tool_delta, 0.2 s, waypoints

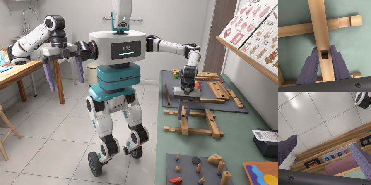R -309 356 799, 10 99 -10, 67 0 74, 128. L 255 574 885, 0 100 -1, -99 0 11, 28. Base. Camera 1379, 1 44 90, 100 -3 0

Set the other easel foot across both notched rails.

R500500500 L485526497501505500472
